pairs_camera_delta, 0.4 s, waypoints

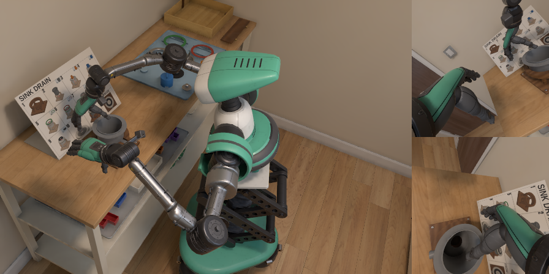R -440 -57 1469, 15 58 80, -93 37 -9, 96, tips 15 -12 123, 21 106 124, 4 106 125, -13 107 122, -28 105 102. L -373 71 1221, -38 50 78, 77 64 -3, 96, tips 15 12 123, 21 -106 124, 4 -106 125, -13 -107 122, -28 -104 102. Base. Camera 1235, 10 -69 -72

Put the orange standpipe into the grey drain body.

R: position x=+2 y=-12 z=-13 rotation rx=+0.0 ry=+0.0 rz=+0.0 thumb thumb_x=+0 thumb_y=+1 thumb_z=+0 index index_x=+0 index_y=+0 index_z=+0 middle middle_x=+0 middle_y=+0 middle_z=+0 ring ring_x=+0 ring_y=-1 ring_z=+0 little little_x=+0 little_y=+0 little_z=+0 | L: position x=+0 y=+0 z=+0 | base forward=+0 left=+0 turn_left=+0.0
